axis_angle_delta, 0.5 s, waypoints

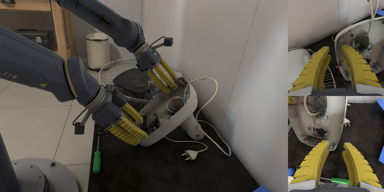R 488 -34 89, 66 18 -73, 12 -98 -14, 42. L 620 145 147, 69 -20 -70, -31 -95 -3, 35. Camera 449 -473 432, 10 88 -46, 99 -8 5

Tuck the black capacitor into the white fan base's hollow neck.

right gripper: 4.2
left position: 0.2 -0.1 -0.2; rotation: 0.68 0.71 -0.20 0.1; gripper: 0.0
